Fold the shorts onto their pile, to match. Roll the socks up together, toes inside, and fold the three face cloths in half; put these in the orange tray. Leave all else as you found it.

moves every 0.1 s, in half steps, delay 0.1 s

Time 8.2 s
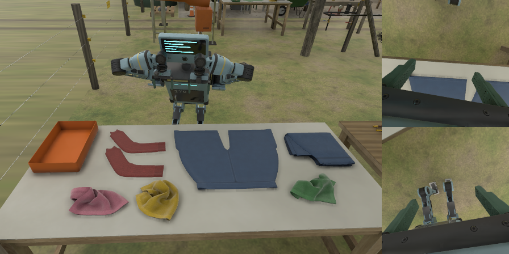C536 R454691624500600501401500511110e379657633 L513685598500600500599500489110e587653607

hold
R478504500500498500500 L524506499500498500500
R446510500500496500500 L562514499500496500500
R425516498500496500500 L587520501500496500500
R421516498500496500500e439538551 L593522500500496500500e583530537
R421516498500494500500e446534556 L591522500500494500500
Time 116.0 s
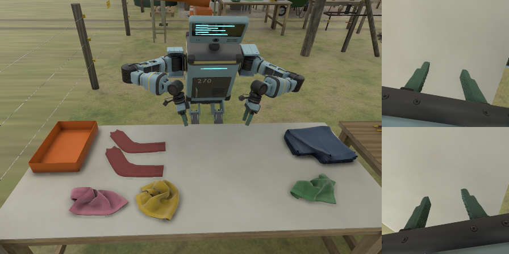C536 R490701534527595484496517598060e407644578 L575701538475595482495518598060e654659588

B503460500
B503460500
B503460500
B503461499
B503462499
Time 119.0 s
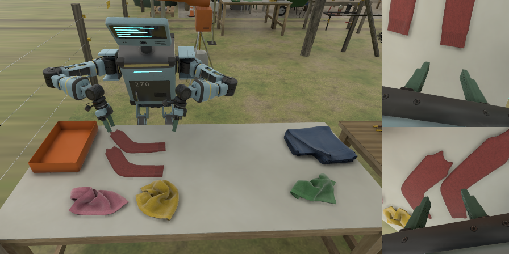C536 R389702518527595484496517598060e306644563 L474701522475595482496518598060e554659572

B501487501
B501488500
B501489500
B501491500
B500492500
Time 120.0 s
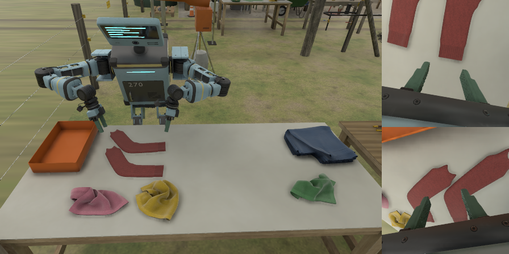C536 R380701517527595484496517598060e297644562 L465701521475595482495518598060e545659571

hold
hold
hold
hold
E504502
E514508
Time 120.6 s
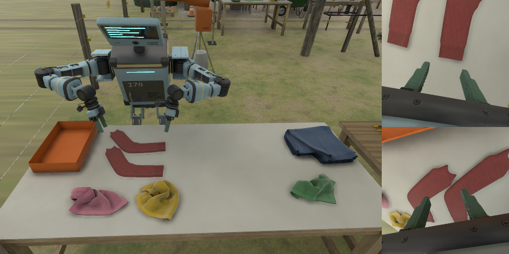C536 R380701517527595484496517598060e297644562 L465701521475595482495518598060e545659571

E522513
E520512
hold
hold
hold
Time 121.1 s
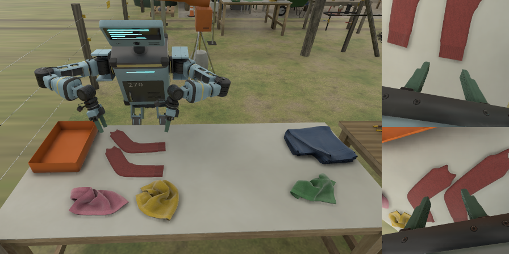C536 R381701517527595484496517598060e297644562 L465701521475595482495518598060e545659571

hold
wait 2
R504508498500496502500 L497508484498514496500
R506516494502490506497 L494516470495528490497
R507520492503488508500 L493520461495534488500
R509518493502488506500 L493518461495534488500
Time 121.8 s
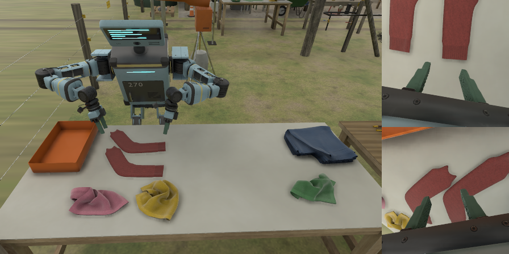C536 R382704516524596487489516598057e300645559 L464704516478596483513520597057e541660567

R508518495502488506500 L493518463495534488500
R506518494502488506500 L493518463493534487500
R506518494502488506500 L493518463493534487500
R509518493501488508497 L495518464495532488497
R509518493501488508500 L495516464495532490500
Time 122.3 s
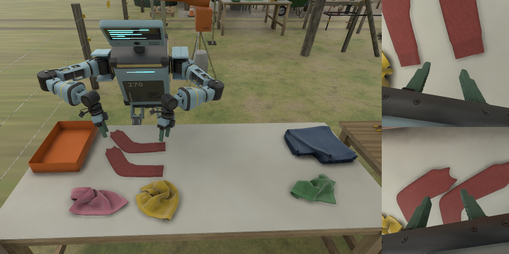C536 R384709515519598491477513596056e305646555 L462709506484597484546521586054e533661561

R508518495502490506497 L493516461493534489500
R506518494502490506500 L493518461493534487500
R506518494502488506500 L493518461495534488500
R509518493502488506500 L493518461495534488500
R509518493501488508500 L495518464493532487497
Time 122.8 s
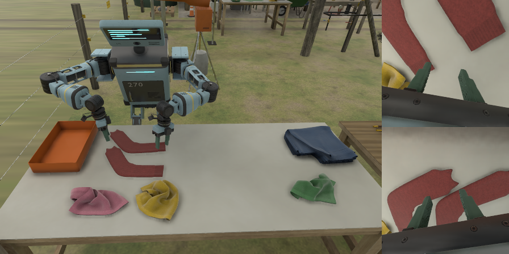C536 R386714513515599494467510594053e309647551 L460714496489598484571520568054e527661556

R506516494501488508497 L495518464493532487500
R506516494502490506500 L493516463495534490500
R507518492502490506500 L493518461495534490500
R507518492502488506500 L493518461495534488500
R509518493502488506500 L493518463495534488500
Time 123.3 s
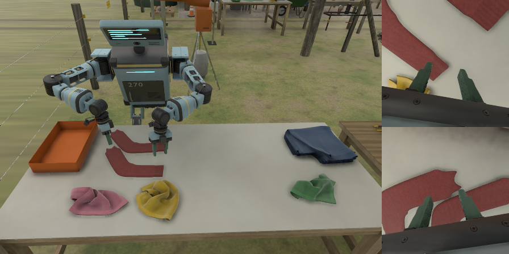C536 R388719511508600497455506589050e315649547 L458719485495598481592513538051e516661551

R508518495502488506497 L493516461493534487496
R506518494502488506500 L493516461493532487500
R507516492501488508500 L493516461495532490500
R507518492501488508500 L493518461495534490500
R507516492502490506500e525498488 L494518466495532490500
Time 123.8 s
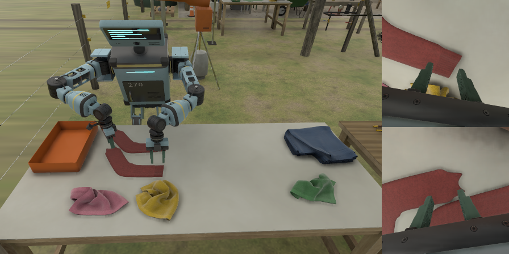C536 R390723509502600499446502584047e320650544 L457723475498597477599504510047e507661548

R504510496 L495510480495518492500
R502502498500498500500
L500500500500500500500
hold
hold
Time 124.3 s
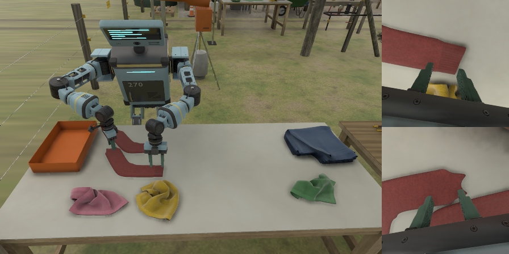C536 R390725509500600500443500582047e323650543 L456725471500597474600500498047e502662547

R500520500 L498518500
R500538500 L496534502
R500546500 L496542504
R500542500 L496536502
R500526500 L496524502
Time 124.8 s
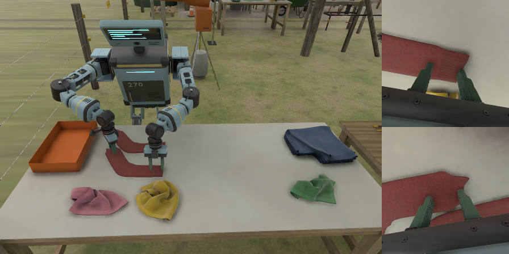C536 R390734509500600500443500582047e325655542 L455733471499597474600500498047e500666547

R500508500 L498512504500500500497
R500506500500500500497
hold
hold
hold
R500506498500500500496 L498510500502500500497
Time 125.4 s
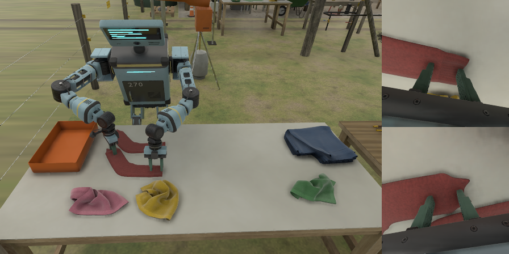C536 R391734509500600500443500582044e325655542 L455733472499596474600500498044e500666547

R502506496500500500490 L496510502502500500490
R504506494 L494510502
R505506492502500500495 L494510500500502498496
R505506492 L494510500
R502506494500500500495 L494508500502500500494
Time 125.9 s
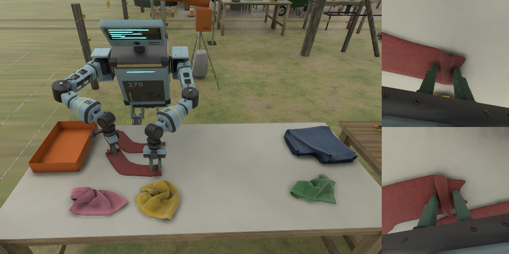C536 R391734508500600500443500582029e326655542 L454733472500596474600500498030e499666547

R502506494 L492508501
R502506494500500500495 L492508499500500500495
R504506494 L492508499
R504506494500500500494 L494508500500500500495
R504506494 L492508499
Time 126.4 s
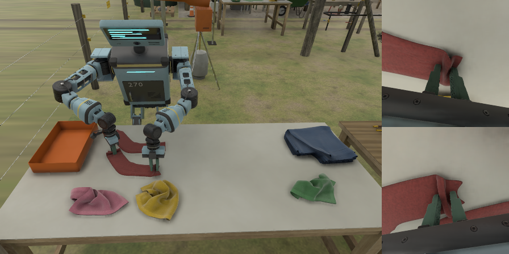C536 R392734506500600500443500582019e327656541 L452733472500596474600500498019e498666547

R502506494 L492506501
R500506496502500500493 L494506502502500500493
R500506498502500500493 L498506500502500500493
hold
hold
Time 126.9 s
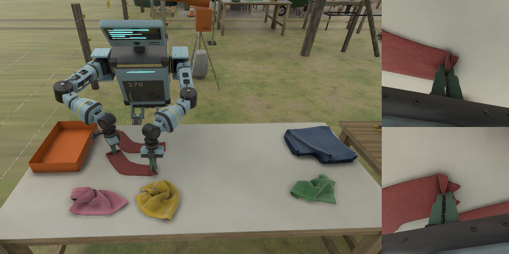C536 R393734505500600500443500582004e328656541 L451733472500597474600500498005e497666547

hold
hold
hold
hold
hold
R500506500500500500500
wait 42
R500482500 L500484498
R500460500 L500462498
R500444500 L502448498
R500444502 L500448502
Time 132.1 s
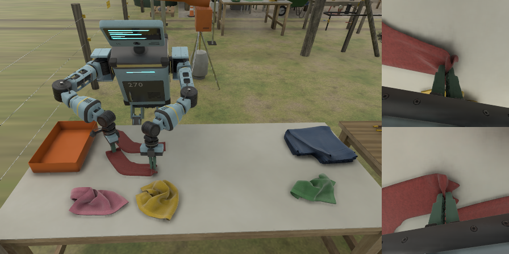C536 R393729505500600500443500582004e327654541 L451728472500597474600500498005e498664547

R500444502 L500446502
R500448504 L500450504
R497456520e485468507 L500458524
R495466542e479474511 L499466546
R494470552 L498470556
